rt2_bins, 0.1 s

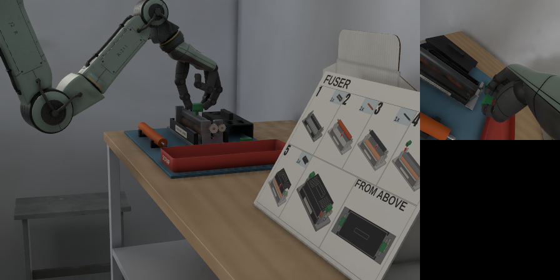R 602 60 139, 1 0 -100, 100 -9 1, 24, tips 20 35 148, 30 78 150, 7 78 150, -13 50 70. Base. Camera -44 -1432 411, 41 89 -22, 91 -42 1

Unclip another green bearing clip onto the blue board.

0 120 125 114 128 128 128 235 128 128 128 128 128 128 128 128 128 128 128 128 128 128 128
